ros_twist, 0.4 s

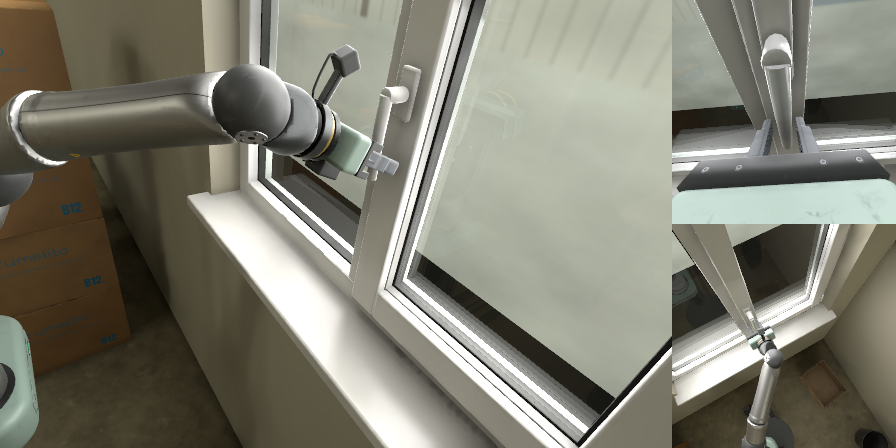R 654 -337 1374, 91 1 -42, 1 -100 0, 32. Camera 271 -696 1591, 56 63 -54, 79 -59 13

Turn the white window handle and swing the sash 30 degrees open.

twist: {linear: {x: 0.000, y: -0.006, z: 0.000}, angular: {x: -0.05, y: 0.00, z: 0.00}}
gripper: {position: 0.000}
